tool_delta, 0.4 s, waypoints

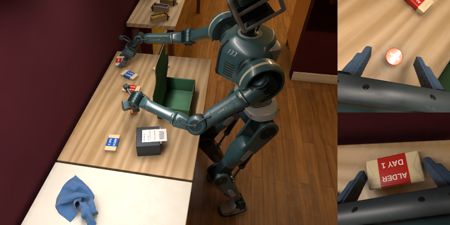R -333 1128 1648, -64 77 -1, -1 0 100, 110. L -210 1077 1160, -21 77 61, 94 -1 33, 82. Base. Camera 1147, -2 70 72, 100 2 0

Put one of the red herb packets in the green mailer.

R500500501500500500486 L500500500 B500500500
